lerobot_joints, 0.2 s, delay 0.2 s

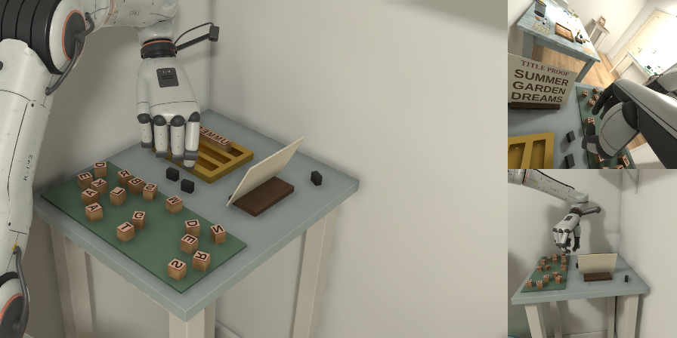R joints -17 35 75 -70 134 103, 583 54 86, -3 -7 -100, -70 -71 8, 11, tips 24 44 155, 25 90 156, 9 62 105, -14 57 93, -30 55 84. Torso joints 386. Camera -270 -539 769, 74 38 -55, 49 -87 6
{"j1.pos": -16.6, "j2.pos": 35.3, "j3.pos": 75.0, "j4.pos": -70.3, "j5.pos": 134.0, "j6.pos": 102.6, "grip.pos": 8, "thumb_x.pos": 24.4, "thumb_y.pos": 43.6, "thumb_z.pos": 154.7, "index_x.pos": 24.7, "index_y.pos": 89.8, "index_z.pos": 156.2, "middle_x.pos": 8.6, "middle_y.pos": 61.8, "middle_z.pos": 105.1, "ring_x.pos": -14.1, "ring_y.pos": 57.3, "ring_z.pos": 93.5, "little_x.pos": -30.2, "little_y.pos": 55.1, "little_z.pos": 84.4, "t1.pos": 386.0}

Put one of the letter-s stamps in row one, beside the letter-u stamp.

{"j1.pos": -14.9, "j2.pos": 38.6, "j3.pos": 72.2, "j4.pos": -60.4, "j5.pos": 142.3, "j6.pos": 118.2, "grip.pos": 8, "thumb_x.pos": 24.5, "thumb_y.pos": 43.5, "thumb_z.pos": 154.7, "index_x.pos": 24.5, "index_y.pos": 89.8, "index_z.pos": 156.1, "middle_x.pos": 8.6, "middle_y.pos": 61.9, "middle_z.pos": 104.8, "ring_x.pos": -14.2, "ring_y.pos": 57.4, "ring_z.pos": 93.1, "little_x.pos": -29.8, "little_y.pos": 55.1, "little_z.pos": 84.2, "t1.pos": 386.0}
